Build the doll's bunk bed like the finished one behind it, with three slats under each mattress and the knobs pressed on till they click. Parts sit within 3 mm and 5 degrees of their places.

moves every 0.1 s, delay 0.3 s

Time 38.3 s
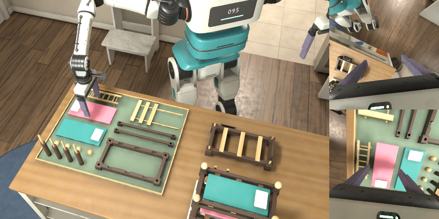C553 R422793480501600500474500403107e432694547 L657729498500600500595500531128e682657568

R500500500
R500500500500501500500
hold
hold
R500510500
R500519501
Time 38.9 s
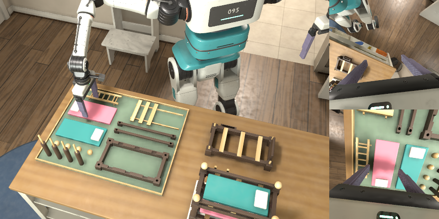C553 R419795481500600500472500404107e431694547 L657728498500600500595500531128e682657568

R500522500
R500519500
R500514500
R500509500
R500505500
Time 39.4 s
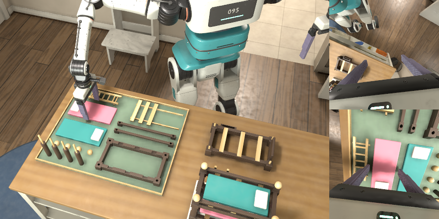C553 R419802481500600500472500404107e431695544 L657728498500600500595500531128e682657568

hold
hold
R500500500500500500474
hold
hold
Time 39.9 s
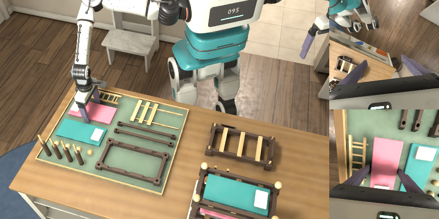C553 R419807481500600500472500404107e431696542 L657728498500600500595500531128e682657568

hold
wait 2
R503487498500498500500
R509475497500495500500e502497512
R520473495500490500500
R529476491500484500500
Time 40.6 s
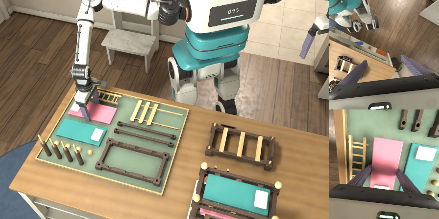C553 R419807481500600500472500404093e431696542 L657728498500600500595500531128e682657568

R533481490500481500500
R535486490500481500500
R535489490500482499500
R535490490501482499500
R534491489500481500500
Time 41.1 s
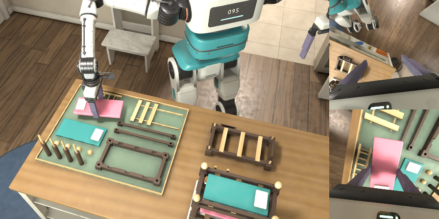C553 R431794478500600500494500400093e431694546 L657728498500600500595500531128e682657568

R534492489500481500500
R534492490500481499500
R534493490500482499500e498509485
R534494490500482500500
R534494489500481500500
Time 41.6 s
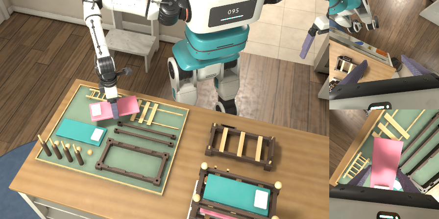C553 R449789472499600500529500404093e431694540 L657728498500600500595500531128e682657568

R535495490500481499500
R535495490500482499500
R534495490500482500500
R534496489500481500500
R534497490500481500500
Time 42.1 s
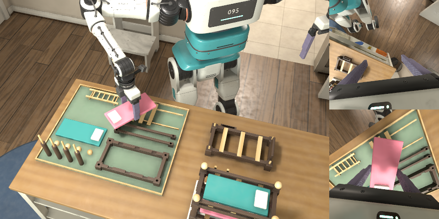C553 R468785467500600500560500420093e430699529 L657728498500600500595500531128e682657568

R534496490500482500500
R534496490500482499500
R534497489500481499500
R534498489500481500500
R534498490499481500500
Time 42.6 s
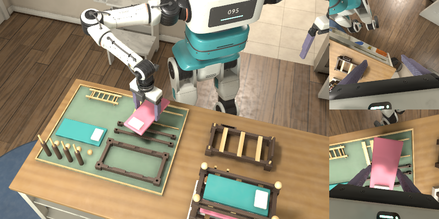C553 R487783462500600500584500446093e433704512 L657728498500600500595500531128e682657568

R534498490499482500500
R534498490500482500500
R534498490500481500500e522508469
R534499489500481499500e523504471
R534499489500482499500
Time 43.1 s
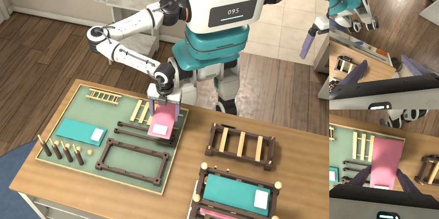C553 R505782456500600500598500479093e441711495 L657728498500600500595500531128e682657568

R534499490499482500500
R534500490499481500500
R534500490500481500500
R534501490500482499500
R534501490499482499500
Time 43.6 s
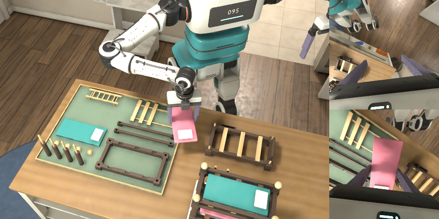C553 R524781451500600500599500514093e455715479 L657728498500600500595500531128e682658568

R534501490499481500500
R534502490500481500500
R534503489500482500500
R534503489499482500500
R534503490499481499500
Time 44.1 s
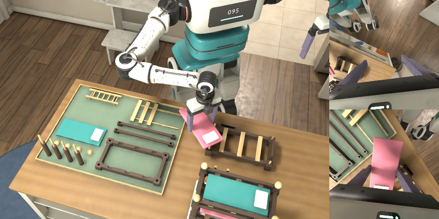C553 R543782445500600500588500548093e471718467 L657728498500600500595500531128e682658568

R534504490500481499500
R534506490500482500500
R534507490499482500500e535498493
R534508490499481499500
R533510490499482499500
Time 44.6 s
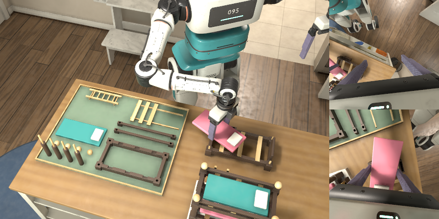C553 R561784440500600501566500576093e490719461 L657728498500600500595500531128e682658568

R529512491499484500500
R524512492499487500500
R516510495499491499500
R509508498500495499500
R505504499
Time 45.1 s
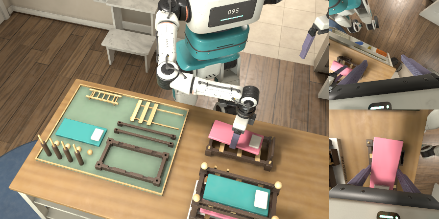C553 R579789435499600500537500593093e508720459 L657728498500600500595500531128e682658568

R502502499500499500500
hold
hold
hold
hold
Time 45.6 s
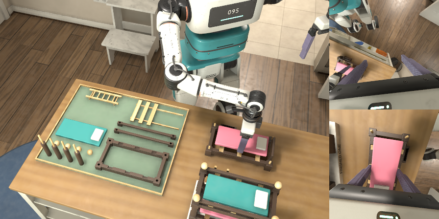C553 R584793433500600500528500596093e514722459 L657728498500600500595500531128e682658568

hold
R500501500
R500503500
R501505500
R501505500
R500505501
R500504500
R500503500
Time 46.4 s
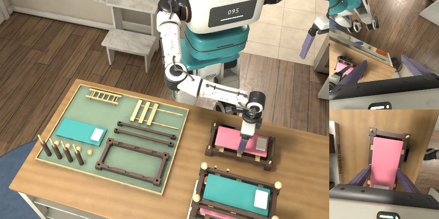C553 R584794433500600500528500596093e514722459 L657728498500600500595500531128e682658568

R500503500
R500504500
R500503500
R501503500
hold
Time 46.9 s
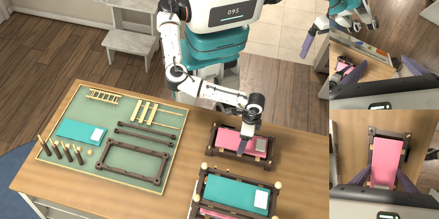C553 R584796433500600500528500596093e514723460 L657728498500600500595500531128e682658568

hold
R500501500500500500510
hold
hold
hold
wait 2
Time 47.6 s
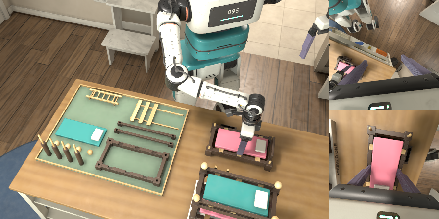C553 R584797433500600500528500596093e515724460 L657728498500600500595500531128e682658568

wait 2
R494488500500502500500
R486477499500505499500
R470475496499510498500
R456479495499515498460e452489500
R448482494499517497460e446490504
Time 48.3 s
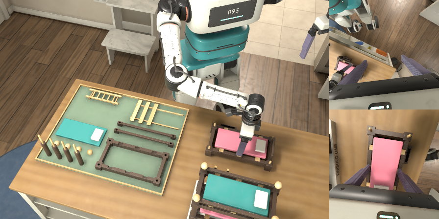C553 R583796433500600500529500596103e514723460 L657729498500600500595500531128e682658568

R447484494499518497460e445491509
R447487495499518498500
R447487494499518498460
R446489494499518498471
R446489493499518498500
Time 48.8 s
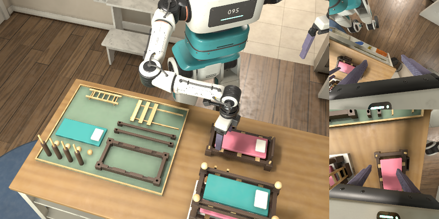C553 R561785430505600497553500585082e488718461 L657728498500600500595500531128e682657568

R446490494498518498500
R445490494498518498500
R445491494498518499500
R445491493497518499500
R445491493497518499500
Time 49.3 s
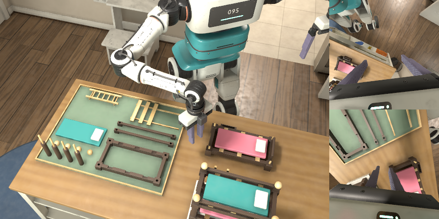C553 R532778427508599491579500562034e463715472 L657728498500600500595500531128e682657568

R445492493497518499500
R445492493497518500500
R444492493497518500500
R444493494497519500500
R444493494497519500500
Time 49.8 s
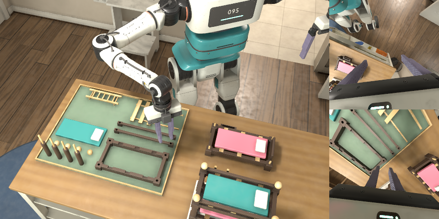C553 R501773423506598483595499532034e446711488 L657728498500600500595500531128e682657568

R444493493497518500500
R443493494497518501500
R443494494497518501500
R444494494496518501500
R443495494496519501500
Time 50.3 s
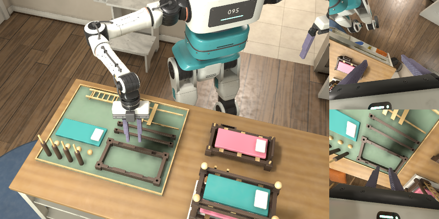C553 R471769419500597477600499498034e437707502 L657728498500600500595500531128e682657568

R443495494497519502500
R443496494497518502500
R445498494497518502500
R451500495497516502500
R462502496498512502500
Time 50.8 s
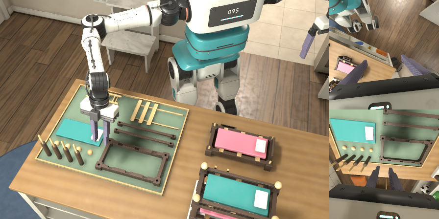C553 R440766416490596473593500463034e435705508 L657728498500600500595500531128e682657568

R476503498499508502500
R488503499
R496502500499501501500
R499501500
hold
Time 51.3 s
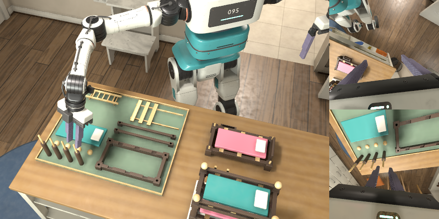C553 R417766414480594473581500441034e435706507 L657728498500600500595500531128e682657568

hold
hold
R500516500
R500532499
R499540499
R500541500
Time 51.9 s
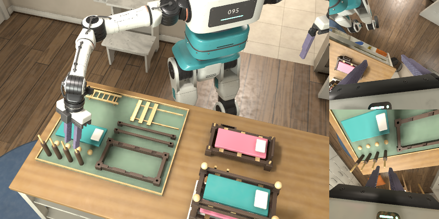C553 R416767413479594472580500440034e435706507 L657728498500600500595500531128e682657568

R500535501
R500526500
R500517500
R500511500
R500506500
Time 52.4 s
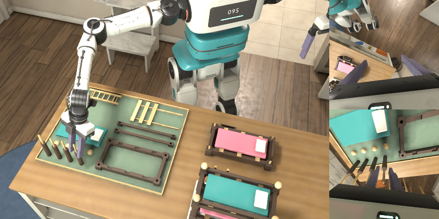C553 R416786413479594473580500440034e436708505 L657728498500600500595500531128e682657568

R501503500
hold
hold
hold
R500499500500500500474
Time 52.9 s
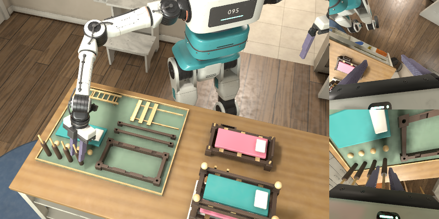C553 R416792413479594472580500440034e436709504 L657728498500600500595500531128e682657568

hold
R500500500
hold
hold
hold
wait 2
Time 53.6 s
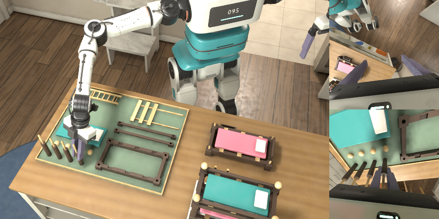C553 R416792413479594472580500440018e436709504 L657728498500600500595500531128e682657568

R499486500
R503473500
R520471499500497500500
R539477498500493500500
R550484498500490500500
R555490498500489500500
R557493498500489499500
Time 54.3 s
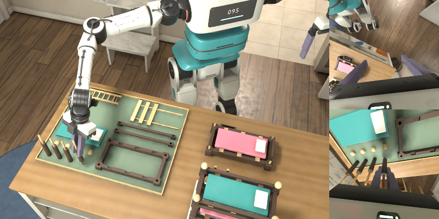C553 R419783413480594472581500442018e435707506 L657728498500600500595500531128e682657568

R557495497501488499500
R557496497501488500500
R557496498500489500500
R558496498500489499500
R558496498500489499500
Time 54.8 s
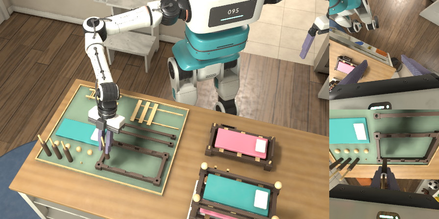C553 R448777412486594469591500459018e436707505 L657728498500600500595500531128e682657568

R557496498500489500500e512506478
R557497498500488500500
R557496498500488499500
R557498499500489499500
R557497498500489500500
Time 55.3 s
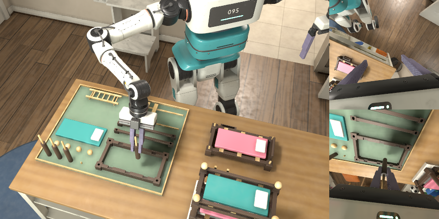C553 R480775411492594466598500479018e441711495 L657728498500600500595500531128e682657568

R558497498500488500500
R557497498500489500500
R557498499500489499500e530504474
R557498499500489499500
R557498498500488500500
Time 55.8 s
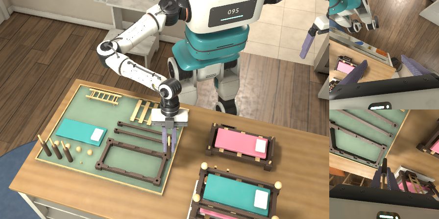C553 R511773411500594466600500501018e453716481 L657728498500600500595500531128e682657568

R557499498500488500500
R557499499500489500500
R557499499499489499500
R557498499499489499500e542499484
R557499499500489500500e542497487
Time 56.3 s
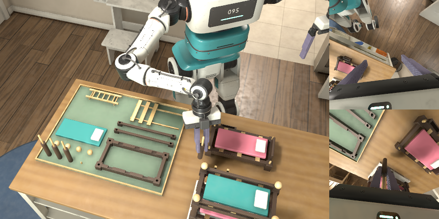C553 R542772410507594467598500522018e472719467 L657728498500600500595500531128e682657568

R557499499500489500500e546497489
R557500499499489499500e546498492
R557501499499488499500
R557501499499488499500
R556501499500489499500
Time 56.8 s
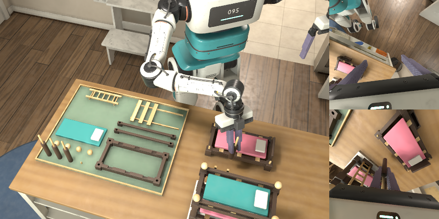C553 R573772410514594470591500542018e496719459 L657728498500600500595500531128e682657568

R549503499499491500500
R538504499499493500500
R525504499499495499500
R515503499500497499500
R507503499
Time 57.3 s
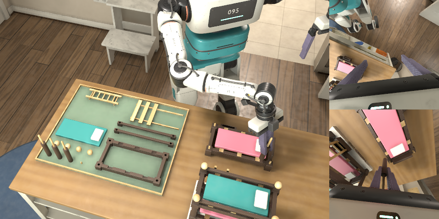C553 R603773410520594473581500559018e522718460 L657728498500600500595500531128e682657568

R503502500
hold
hold
hold
hold
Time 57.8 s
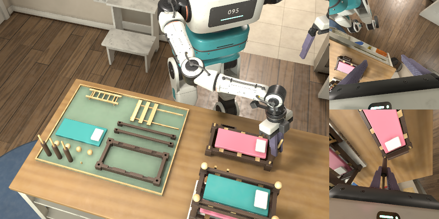C553 R611775409522594474577500563018e530718462 L657728498500600500595500531128e682657568

hold
R500501500
R500504500
R500506499
R500505499499500500500
R501504500
R500504500
R500505500
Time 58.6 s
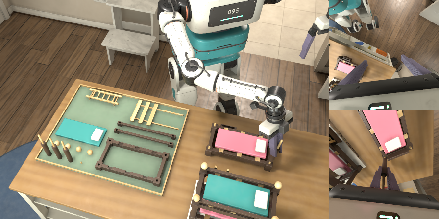C553 R611776409522594474577500563018e530719462 L657728498500600500595500531128e682657568

R500505500
R500505500
R500505500
R500504500
R500504500
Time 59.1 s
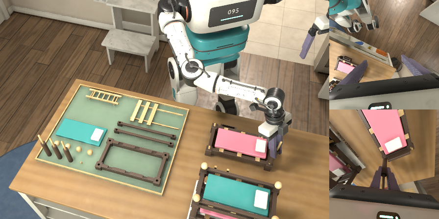C553 R611779409522594473577500563018e530720462 L657728498500600500595500531128e682657568

R500505500
R500505500
R500504500
R500503500
hold
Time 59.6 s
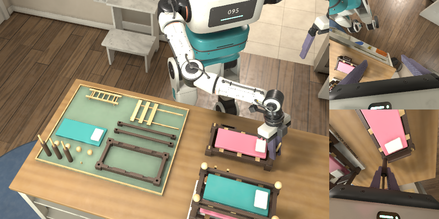C553 R611781409522594473577500563018e530721462 L657728498500600500595500531128e682657568

hold
R500501500500500500512
hold
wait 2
R500501500
hold
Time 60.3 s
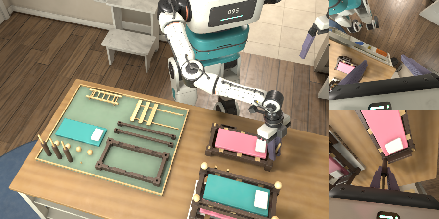C553 R611782409522594473577500563018e530722463 L657728498500600500595500531128e682657568

hold
hold
hold
R500486500e499491498
R500470500e499481496
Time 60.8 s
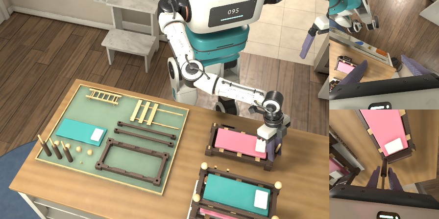C553 R611783409522594473577500563030e530722463 L657728498500600500595500531128e682657568

R500456500
R498451500
R490451500501502500500
R479457501501504501500
R464469502501507501500
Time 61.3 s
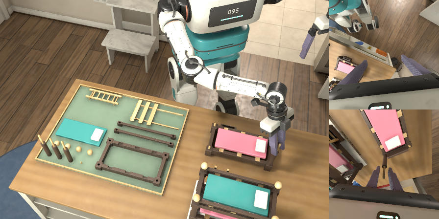C553 R611769409522594473577500563030e530716461 L657728498500600500595500531128e682658568

R452482502501509501504
R445491502502511501500e452499495
R443496502502511501500
R443498502502511501500
R444499502502511501500
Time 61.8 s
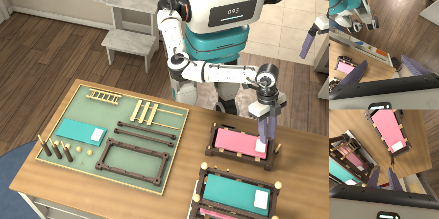C553 R593751410518594471584500554032e518708458 L657728498500600500595500531128e682658568

R444500502502511501500
R443501503502511501500
R443501503502511501500e459501511
R444502502502511501500e459500514
R445503502502511501500e461500516
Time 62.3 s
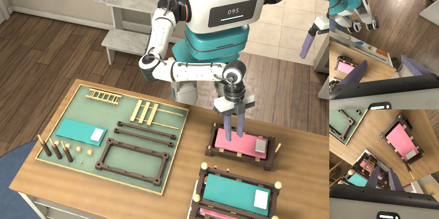C553 R563750411511595471594500535034e493709459 L657728498500600500595500531128e682658568

R444503502502511501500
R444502503502511500500
R445503503502511500500
R445503503502511501500
R444503502502511501500
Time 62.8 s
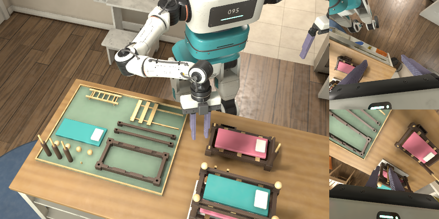C553 R532751412504596472599500515034e471710467 L657728498500600500595500531128e682657568

R444504502502510500500
R445505503501510500500
R445505503501511500500
R445504503502511500500
R445505502502511500500
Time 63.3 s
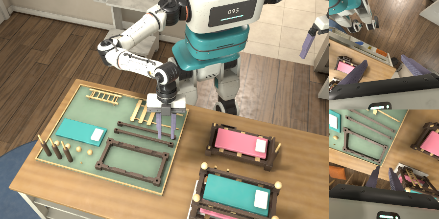C553 R502752413499597474600500495034e454710479 L657728498500600500595500531128e682657568

R445506502501511500500
R444506503501511500500
R444505503501511500500
R445506503502511500500
R446507503502511500500
